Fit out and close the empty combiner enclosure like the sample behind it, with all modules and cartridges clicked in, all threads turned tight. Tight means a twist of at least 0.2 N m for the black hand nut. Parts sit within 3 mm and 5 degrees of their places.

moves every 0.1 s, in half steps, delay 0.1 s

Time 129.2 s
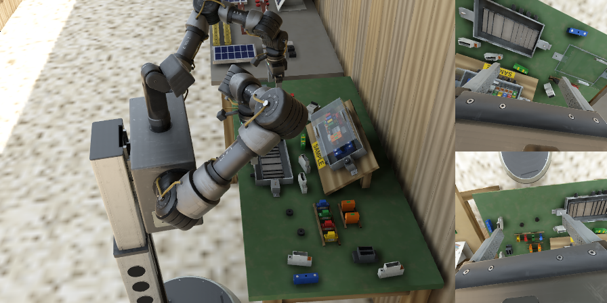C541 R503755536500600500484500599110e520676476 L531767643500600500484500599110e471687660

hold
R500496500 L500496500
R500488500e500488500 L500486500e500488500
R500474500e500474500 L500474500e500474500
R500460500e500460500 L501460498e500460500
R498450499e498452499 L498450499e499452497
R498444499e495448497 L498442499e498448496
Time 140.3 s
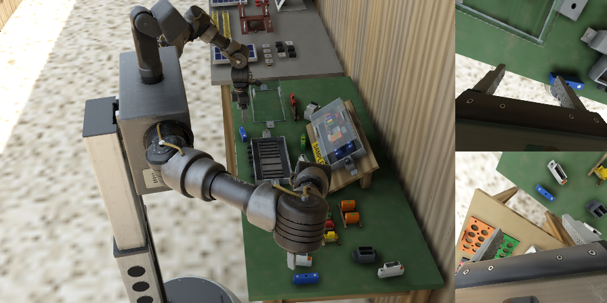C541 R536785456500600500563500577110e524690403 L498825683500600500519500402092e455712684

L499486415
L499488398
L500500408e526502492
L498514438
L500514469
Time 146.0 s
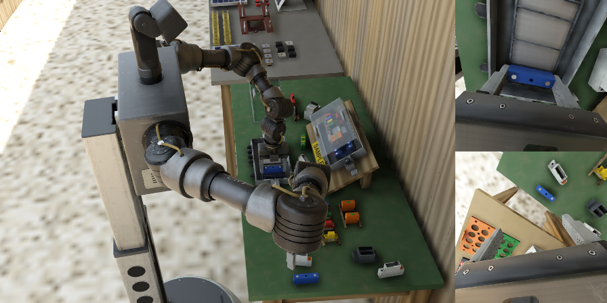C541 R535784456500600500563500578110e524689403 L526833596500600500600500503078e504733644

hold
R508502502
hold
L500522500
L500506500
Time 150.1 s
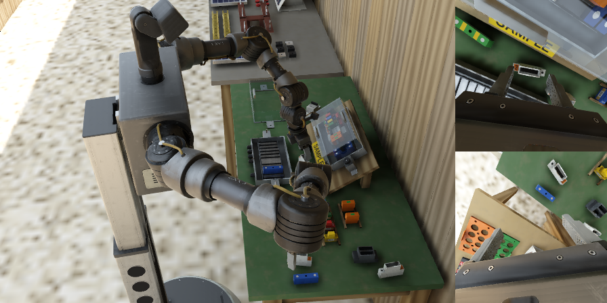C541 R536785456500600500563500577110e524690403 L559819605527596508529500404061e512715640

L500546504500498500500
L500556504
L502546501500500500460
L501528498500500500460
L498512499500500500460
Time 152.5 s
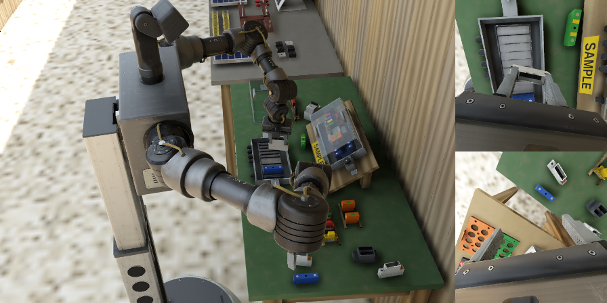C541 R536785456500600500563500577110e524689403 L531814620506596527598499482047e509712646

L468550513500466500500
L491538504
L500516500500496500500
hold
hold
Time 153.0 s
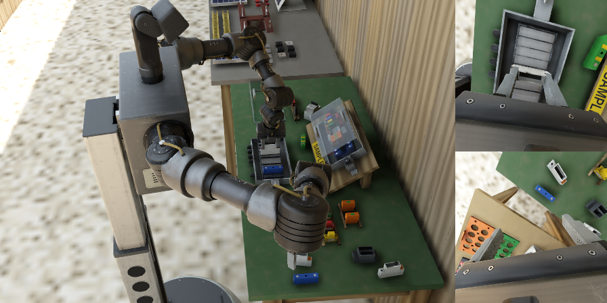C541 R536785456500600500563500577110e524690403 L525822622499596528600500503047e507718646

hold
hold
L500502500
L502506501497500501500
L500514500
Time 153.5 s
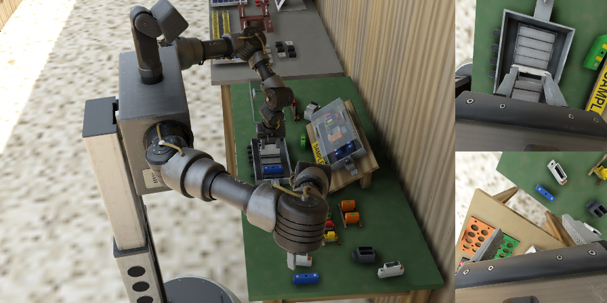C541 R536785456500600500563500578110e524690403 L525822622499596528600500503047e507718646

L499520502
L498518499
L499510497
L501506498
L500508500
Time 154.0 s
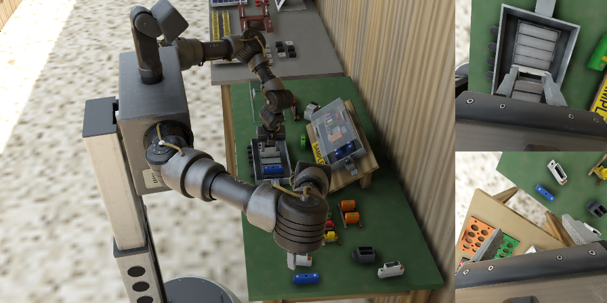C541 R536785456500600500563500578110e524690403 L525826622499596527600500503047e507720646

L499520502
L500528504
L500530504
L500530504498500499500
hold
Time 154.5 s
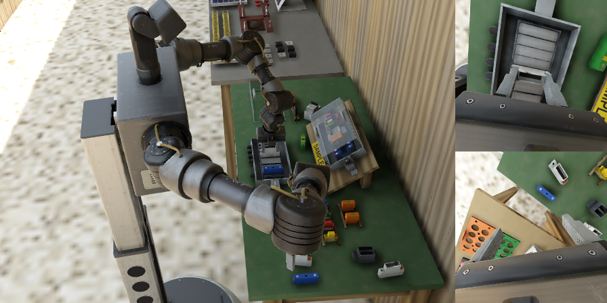C541 R535785455500600500563500578110e524689403 L525827622499596528600500503047e507721646

hold
hold
L501514503
L500500500
L501498498
L501496498
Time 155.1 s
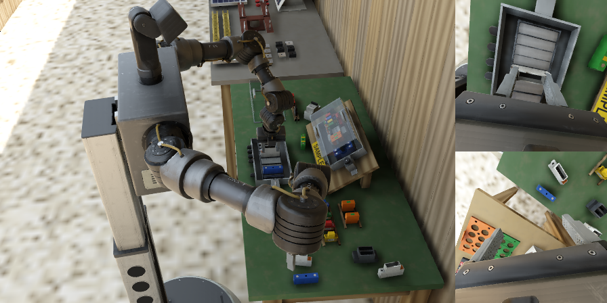C541 R536785456500600500563500577110e524690403 L525827622499596527600500503047e507721646

hold
hold
hold
L501496498498500499512
hold
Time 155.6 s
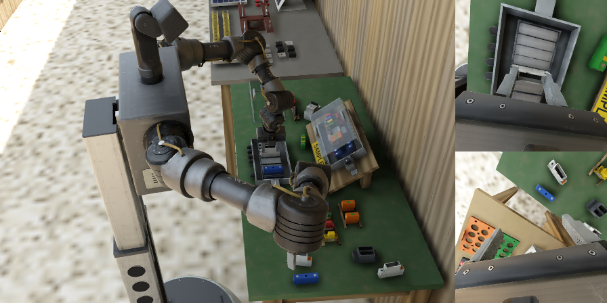C541 R536785456500600500563500578110e524689403 L525827622499596527600500503047e507721646

hold
hold
L500488500500500500503
L500464500500502500500
L514448481497518501500e511460497
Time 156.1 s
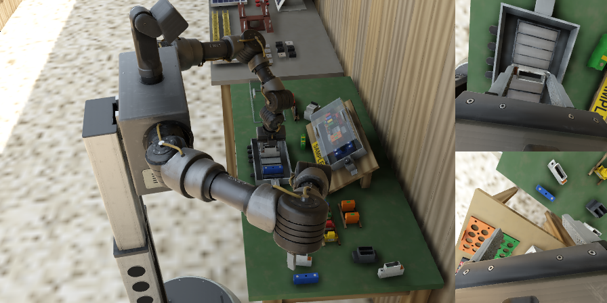C541 R536785456500600500563500577110e524690403 L525825622499596527600500503062e507721646

L534450448494544501500e526458474
L553464422494568501500
L557480415494580501500
L555494419493582503500
L551500425493582503500
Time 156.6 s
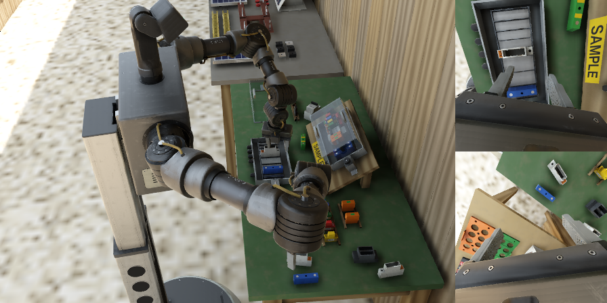C541 R536785456500600500563500577110e524689403 L534816609509597522593500464062e512712640

L548500426495584504500
L545498427495584504500e522488457
L548500422496582507500e524486449
L552504415496582507500e525492440
L548512422497570505500e523504436
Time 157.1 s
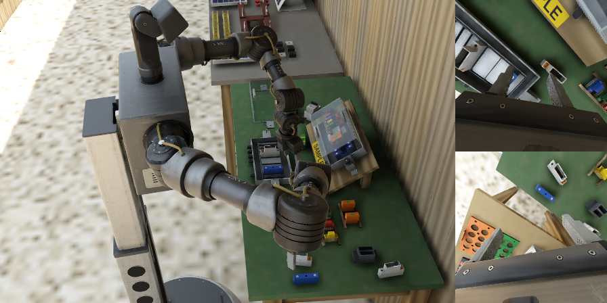C541 R536785456500600500563500578110e524690403 L546816591515598509547500412062e518710630

L535524444498552503500
L520524468499532502500
L507514488
hold
hold
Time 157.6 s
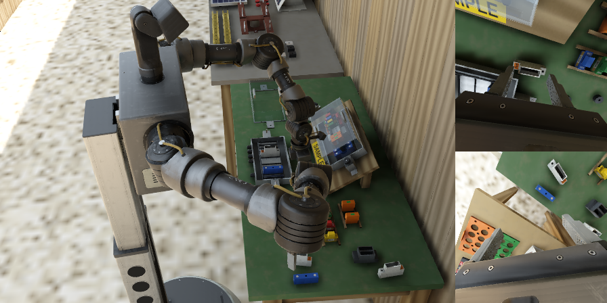C541 R536785456500600500563500577110e524689403 L554820578514599501509500400062e521712619

hold
L500524500
L501546503
L501556503e495552490
L501546503500500500460e490546501
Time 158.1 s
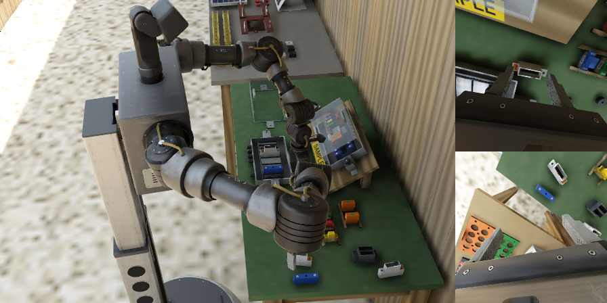C541 R536785456500600500563500578110e524689403 L554824578514599501509500400062e521716618

L498528499500500500460e493534500
L500510500500500500460
L500500500500500500460
L500500500500500500490
L500500500500500500490
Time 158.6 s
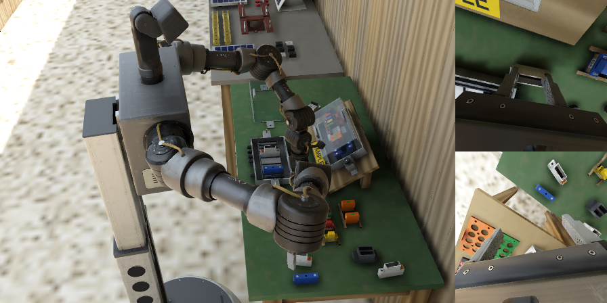C541 R536785456500600500563500578110e524690403 L554830578514599501509500400047e520722618

L500500500500500500490
hold
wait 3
L498472503500492500500
L494444510500482500500
L482418536501458498500
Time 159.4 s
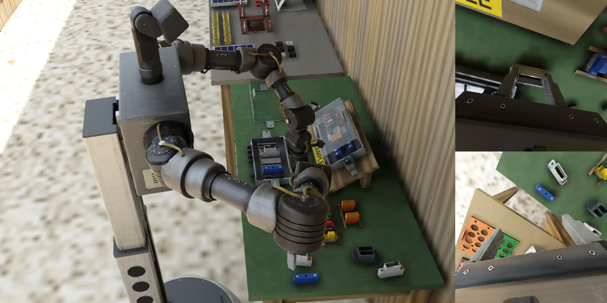C541 R536785456500600500563500578110e524690403 L554827579514599502513500401047e520721618

L464416562500438500500
L451428583500422500500
L446448591499416502500e470466580
L444466595499414502500
L446476596499414502500
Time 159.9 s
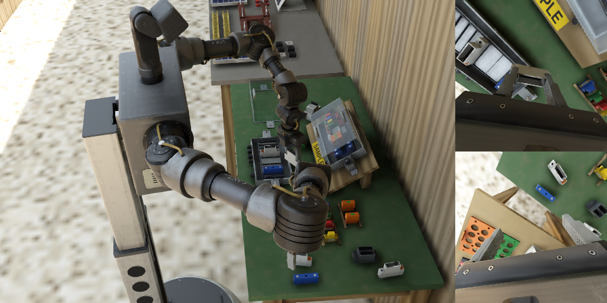C541 R536785456500600500563500578110e524690403 L544810595511599509564499423047e515711635

L443482596502414501500
L442484598502414501500
L436488604500418500500e445480574
L436496604499426502500e440476574
L453518577500450500500e455494550
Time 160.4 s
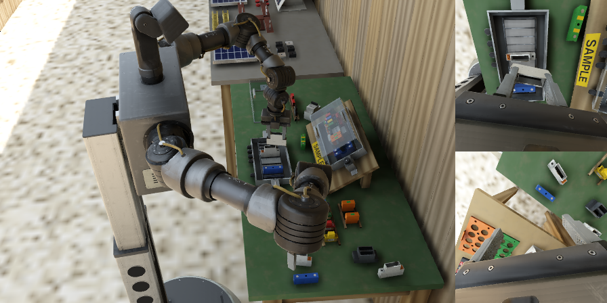C541 R536785456500600500563500577110e524690403 L529806620503599514599499485047e503708654

L475536541500474500500e477516521
L492532514502490501500e496516502
Le501508498
L504500498500500500500
hold
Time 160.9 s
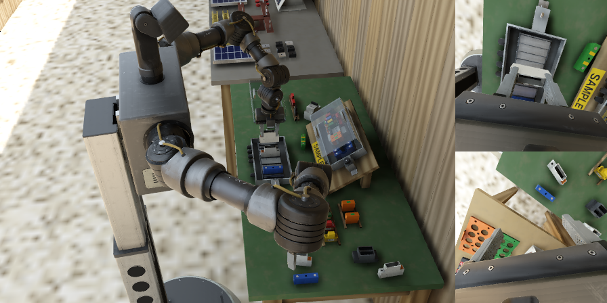C541 R536785456500600500563500577110e524690403 L525811628499599514600500504047e497709660

hold
L498516499
L499534497
L501548498
L501550498
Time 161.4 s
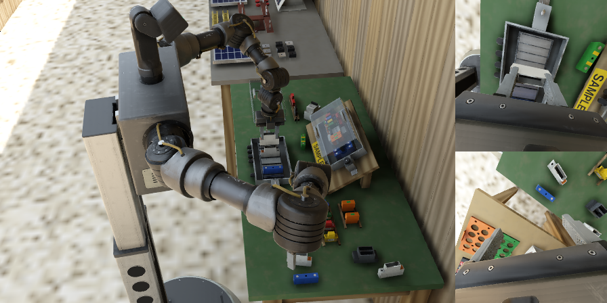C541 R536785456500600500563500578110e524690403 L525816628500599514600500503047e498711660

L500546500498500499500
L500538500
L499526502
L497518501
L498510499
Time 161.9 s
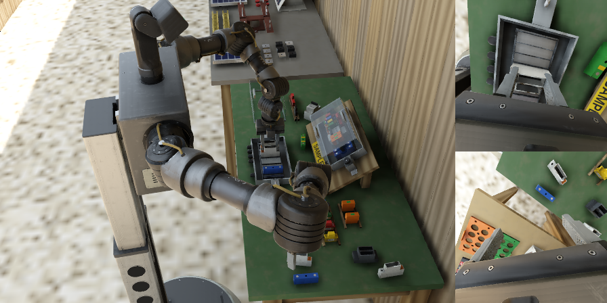C541 R536785456500600500563500578110e524690403 L525825628500599513600500503047e498718658

L500506496
L501506498
L500508500
L501520503
L501528503
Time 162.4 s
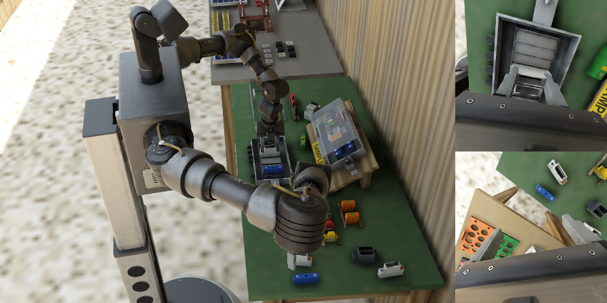C541 R536785456500600500563500578110e524690403 L525827628500599513600500503047e498720657

L500532504
hold
hold
hold
R506500506500500500500
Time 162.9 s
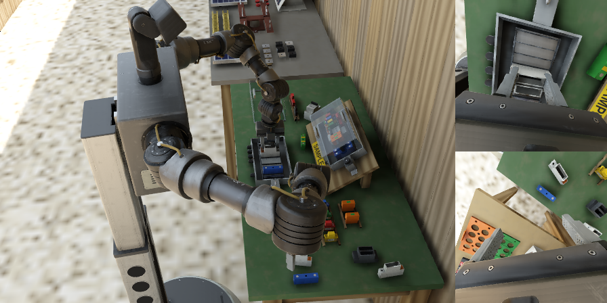C541 R535785456500600500563500578110e524690403 L525827628500599514600500503047e498720657

L499522502
L500506500
L500498500
L501496498
R498498499
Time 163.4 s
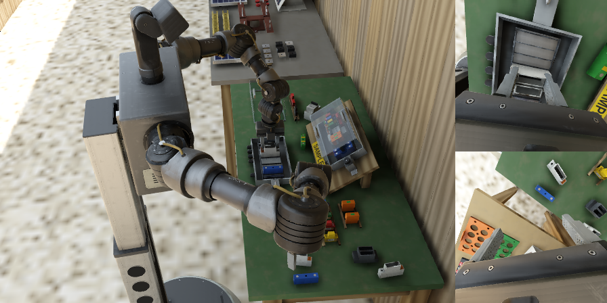C541 R536785456500600500563500577110e523690403 L525827628500599514600500503047e498720657

hold
hold
L501496498498500499512
hold
hold
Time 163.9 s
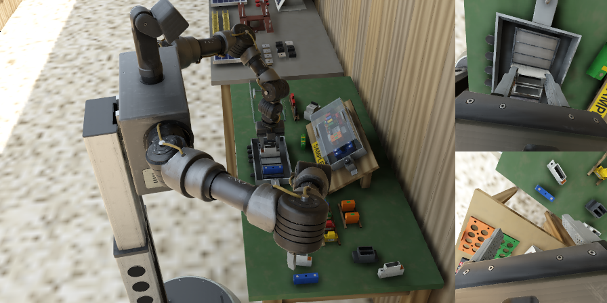C541 R536785456500600500563500577110e523690403 L525827627500599513600499503058e498720657

hold
L497498501
L499480502
R500500500 L497454501e502462508
L486422501497500501500e490442524
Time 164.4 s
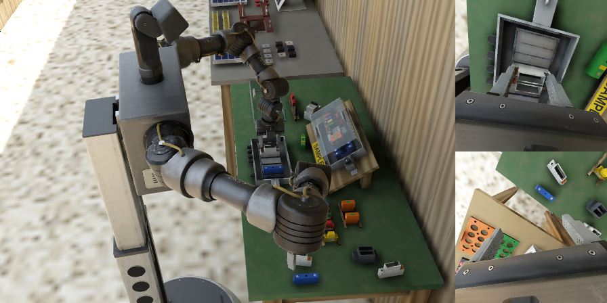C541 R536785456500600500563500577110e523690403 L525824628500599513600499503059e497719658

L471402501493500500500
L453390504490500501500
L443390505487500502500
L439394507487500502500
L443400505487500502500
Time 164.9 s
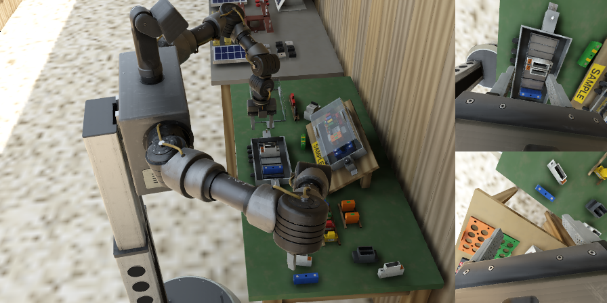C541 R536785456500600500563500577110e523690403 L516800628500600506600499503059e489704668

L456422503490500501500e447450533
L468446502e463464522
L483472501
L494490501499500502500
hold
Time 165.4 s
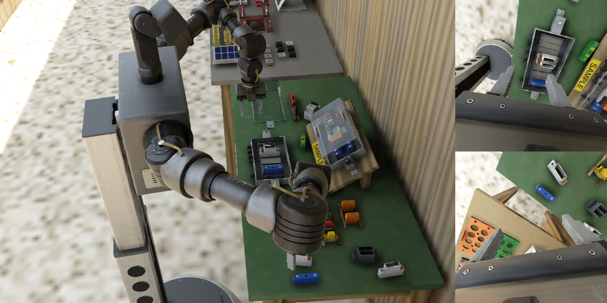C541 R536785456500600500563500577110e523690403 L507785629501600501600499503059e477694676

hold
hold
L498500499 B500500502
B500500509
B500500520
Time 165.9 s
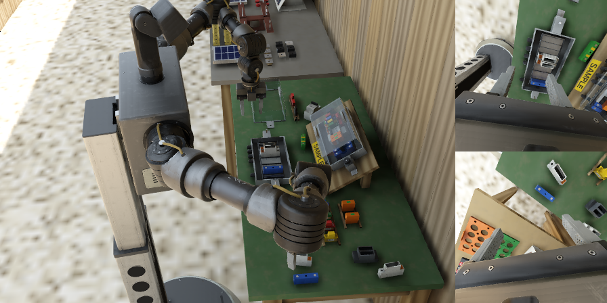C541 R536785456500600500563500578110e524690403 L507785629500600500600500504059e477694676

R501500503 B500500532
L498502503 B500500543
B500500552
B500500560
R499500502 L499500502 B500500567
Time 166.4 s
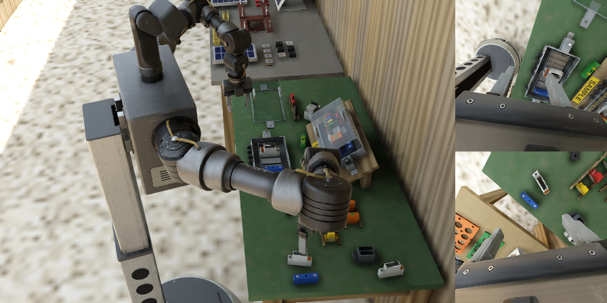C541 R545785473500600500552500586110e538690416 L492785640500600500598500517059e459694681

R500500500 L497498501 B500500574
B500500579
R499498502 B500500583
B500500584
B500500587
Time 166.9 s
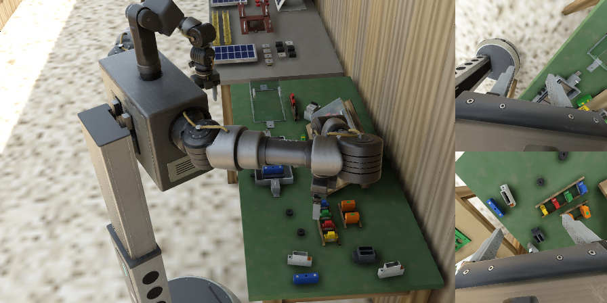C541 R555785507500600500527500596110e562690449 L459785654500600500590500543059e417694685

R500500500 B500500586
B500500583
B500500579
B500500574
B500500567
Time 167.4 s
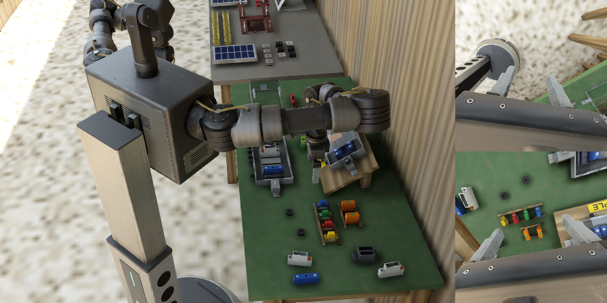C541 R555785546500600500498500600110e579690494 L420785658500600500574500567059e370694676

R499500497 L501500498 B500500561
B500500551
B500500542
R502500497 L503498499 B500500532
B500500521
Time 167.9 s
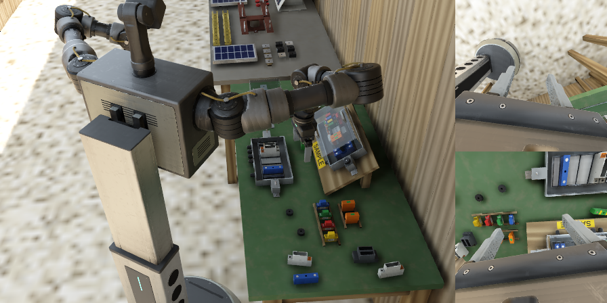C541 R548785571500600500479500598110e582690526 L395785655500600500560500580059e341694662

B500500510
R502500497 L504500500
hold
hold
hold
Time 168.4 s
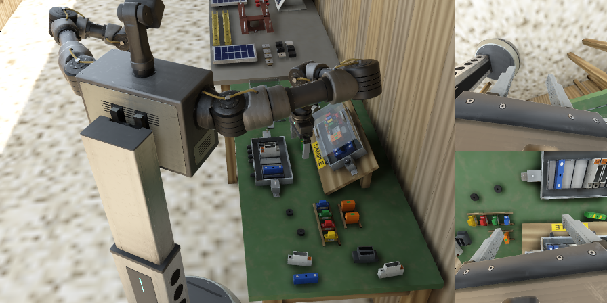C541 R547785573500600500476500597110e582690531 L392785654500600500557500582059e336694658

hold
R510508480500506500460
R525518456500516500460
R542530425500532500460
R555538403500546500470
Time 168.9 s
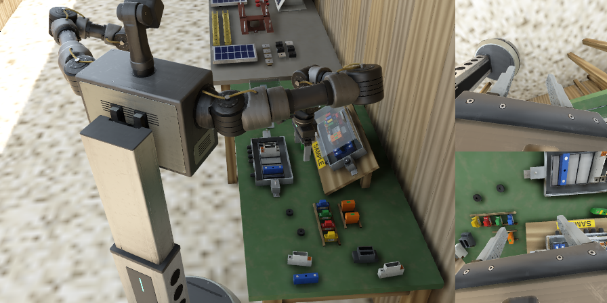C541 R550787568500600500483500599086e583691527 L392785655500600500557500582059e337694659

R561542390500558500500
R562544388500568500500
R562544388500574500500
R561544390500578500500
R561544390500582500500
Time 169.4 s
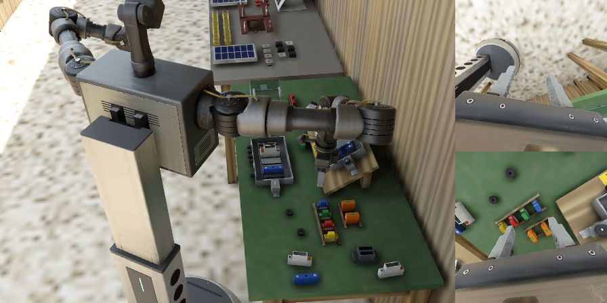C541 R565798541499600500537500593063e583700494 L392785654500600500558500582059e337694659

R562544388498584499500
R564544389499582497500
R563544391501578498500
R562546388500576500500
R561544390500570500500
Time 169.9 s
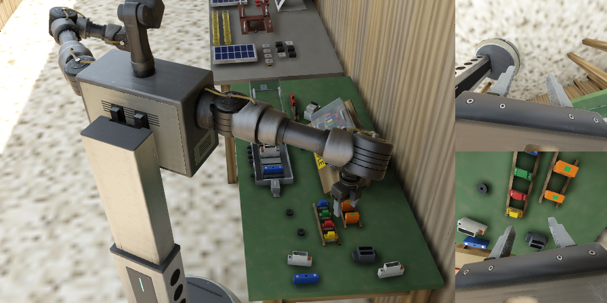C541 R581809514500600500588500547063e573704467 L392785654500600500557500582059e336694659

R559548393498562499500e482488468
R554548404499552497500
R541548429499538497500
R526542457501524498500
R510526483e515498518
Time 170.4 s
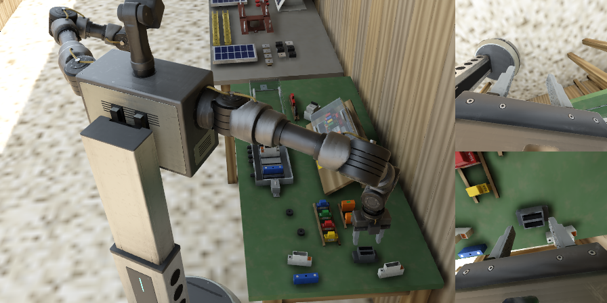C541 R594821491500600500600500503063e569703460 L392785654500600500557500582059e337694659

Re507496511
hold
R499498502500500500500
hold
hold
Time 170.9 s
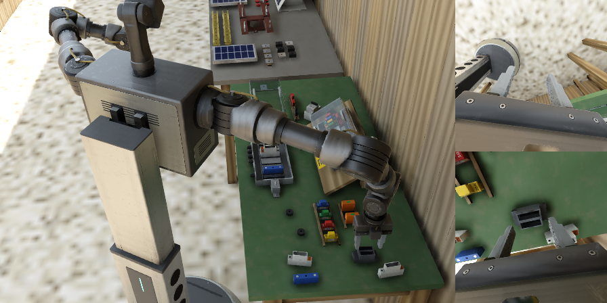C541 R594823490500600500600500500063e571703462 L392785654500600500557500582059e337694659

R498524503
R497546505
R495554504
R499544502500500500460
R500526500500500500460
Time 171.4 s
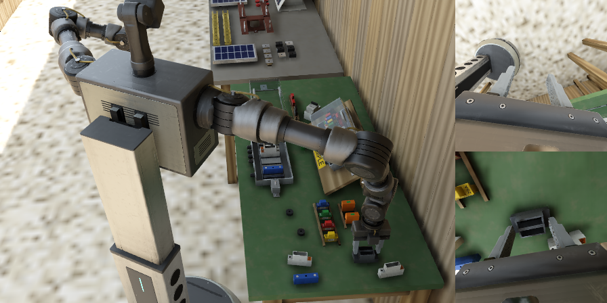C541 R594831491500600500600500501063e574705468 L392785654500600500557500582059e337694659

R499510497500500500460
R498500499501500498460
R498500499501500498460
R500500500500500500490
R500500500500500500490
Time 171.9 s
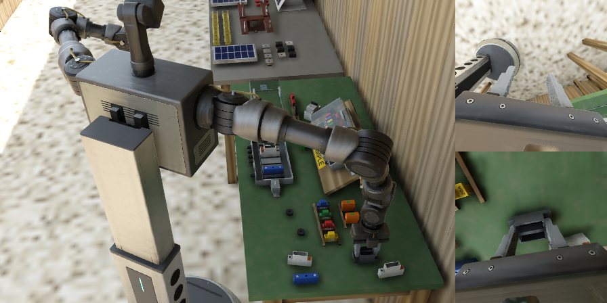C541 R594833490500600500600500501048e576707471 L392785654500600500557500582059e337694659

R502500501500500500490
hold
hold
hold
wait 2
R498474503
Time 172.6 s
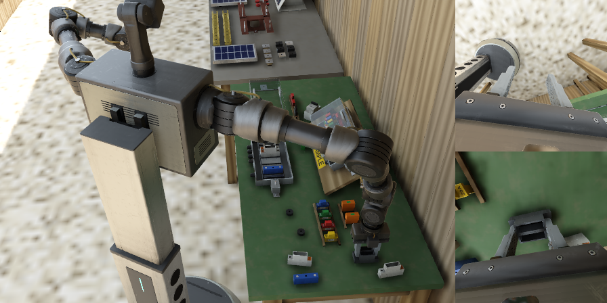C541 R594833490500600500600500501048e576707472 L392785654500600500557500582059e337694659

R494448510
R476424535e477468453 Le501500498
R458420564
R443436592
R437460609
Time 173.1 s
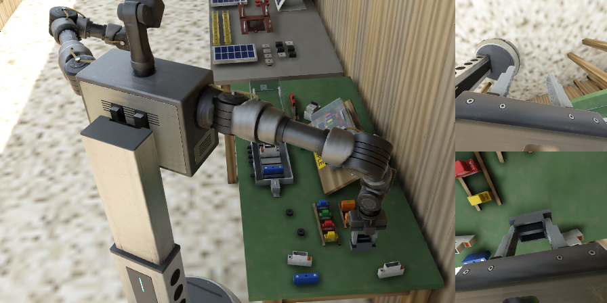C541 R590821496500600500600500501048e572702464 L392785654500600500558500582059e337694659

R432482618499498502500
R431492620
R429496619
R430496617
R429496616502498501500
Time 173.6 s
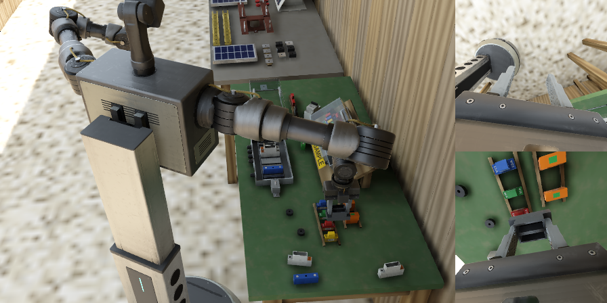C541 R574815524500600500600500501048e578706478 L392785654500600500557500582059e337694659

R429496619
R429496619500498500500
R429496619
R430496617
R429496616e490514646
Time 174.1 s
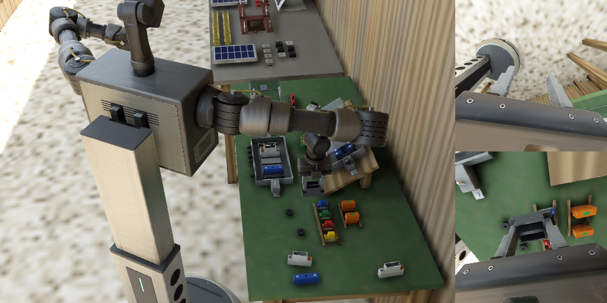C541 R556814553500600500600500503048e584713509 L392785654500600500557500582059e337694659

R428496617500498500500e478504653
R429496616
R431496615
R430498617
R432504613
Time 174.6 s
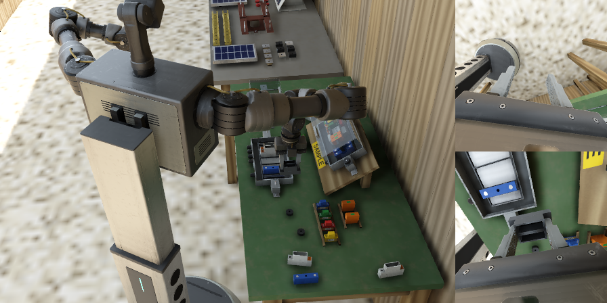C541 R538814582500600500600500504048e577717545 L392785654500600500557500582059e337694659

R437514607
R456530572
R478540536
R495532509
R501514498502498501500
